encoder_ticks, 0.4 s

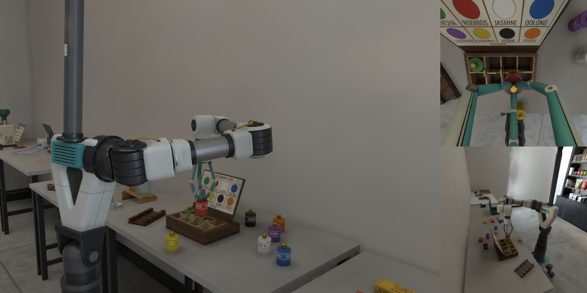R joints 103 37 -93 98 -83 92 11, 511 -90 167, -1 -1 -100, -66 -75 1, 11, tips 0 -12 199, 10 6 199, -11 7 199. Torso joints 311. Base. Camera -657 -987 610, 81 56 -16, 57 -82 1
3215,2472,991,3158,1106,3096,2178,11,0,-12,199,10,6,199,-11,7,199,311,0,0,2048

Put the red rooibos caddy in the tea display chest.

3203,2350,992,3012,1098,3088,2152,0,0,4,193,-10,-7,190,9,-5,190,311,0,0,2048
